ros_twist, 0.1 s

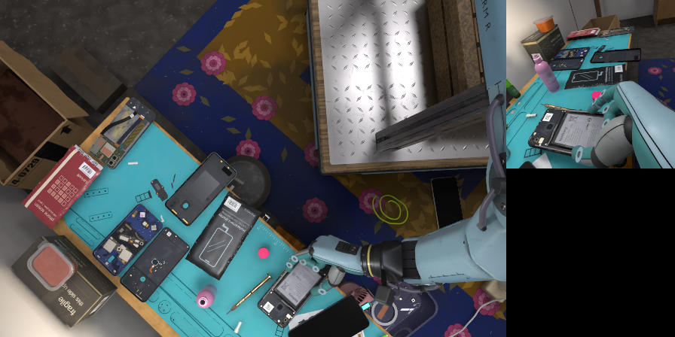R 460 509 51, 55 54 -64, 70 -71 0, 35, tips 15 12 125, 16 80 126, 6 44 63, -10 42 56, -22 41 52. Camera 541 384 892, 1 -13 -99, -100 5 -2

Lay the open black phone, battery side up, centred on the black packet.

twist: {linear: {x: 0.032, y: -0.037, z: 0.016}, angular: {x: 0.00, y: 0.00, z: 0.00}}
gripper: {position: 0.020}
thumb: {thumb_x: 0.000, thumb_y: 0.000, thumb_z: 0.000}
index: {index_x: 0.000, index_y: 0.000, index_z: 0.000}
middle: {middle_x: 0.000, middle_y: 0.000, middle_z: 0.000}
ring: {ring_x: 0.000, ring_y: 0.000, ring_z: 0.000}
little: {little_x: 0.000, little_y: 0.000, little_z: 0.000}
